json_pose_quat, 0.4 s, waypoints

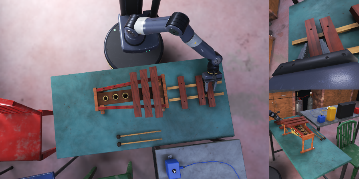R 535 444 31, 76 0 -65, 0 -100 0, 40. Base. Camera 614 -73 1306, -11 2 -99, 12 99 0
{"arm": {"position": [0.535, 0.444, 0.031], "rotation": [0.000, 0.907, 0.000, 0.421], "gripper": 0.040}, "base": [0.000, 0.000, 0.000]}

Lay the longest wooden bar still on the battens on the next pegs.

{"arm": {"position": [0.534, 0.443, 0.043], "gripper": 0.001}}
